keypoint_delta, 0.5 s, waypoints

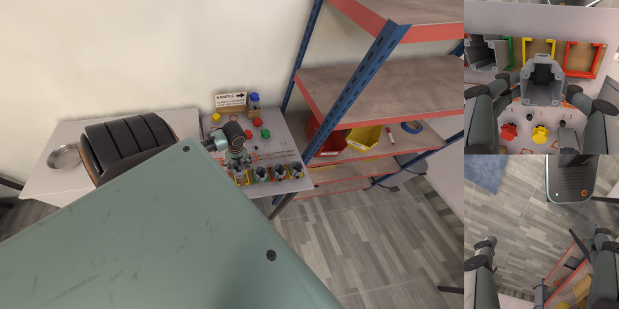R 262 696 -187, 1 100 0, -63 0 78, 126, tips 0 -75 146, 12 74 147, -12 74 147. L 26 689 379, 9 100 2, -98 9 -17, 49, tips 0 33 145, 12 -33 146, -12 -33 147. Base. Head 51 57. Camera 795, 0 84 54, 100 0 0

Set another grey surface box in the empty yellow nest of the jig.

R501500500 L511506473521500504492500497t500487497i500511498m500511498 B500500500 E500500
